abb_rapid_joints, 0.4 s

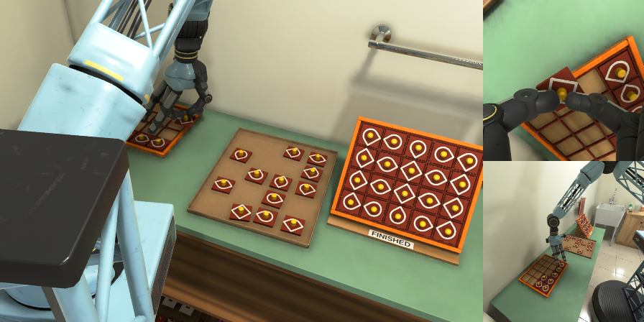R joints 25 52 30 99 -32 41 -105, 732 -21 67, -5 6 -100, -59 81 7, 5, tips 0 -17 158, 30 111 168, 0 12 161, -30 111 167. Torso joints 539. Camera -282 -245 772, 76 4 -64, 9 -100 4
MoveAbsJ [24.5,51.8,29.9,99.3,-31.8,40.6,-104.6], vmax, fine, tool0;
g_MoveTo 5.4;
Set_thumb [0.0,-16.8,158.2];
Set_index [30.3,110.9,168.2];
Set_middle [0.0,11.9,160.6];
Set_ring [-30.3,110.8,167.3];
Set_torso [538.7];

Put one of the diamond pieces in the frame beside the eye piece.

MoveAbsJ [15.2,53.2,29.8,97.0,-31.3,40.6,-97.3], vmax, fine, tool0;
g_MoveTo 0.0;
Set_thumb [0.0,-15.0,156.6];
Set_index [30.3,116.4,163.4];
Set_middle [0.0,8.8,158.2];
Set_ring [-30.3,111.4,167.2];
